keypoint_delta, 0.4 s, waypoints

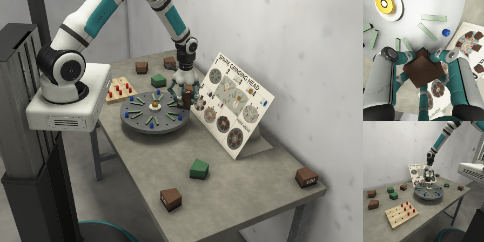R 34 930 1459, 1 100 -1, 100 -1 -9, 58, tips 0 -39 146, 33 -12 145, 21 29 146, -20 29 145, -33 -12 145. Base. Camera 1082, 1 58 81, 100 -2 0

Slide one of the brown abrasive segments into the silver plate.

R494525518512499497484500504t500516494i486505494m499482494r501484495l515506494 B500500500
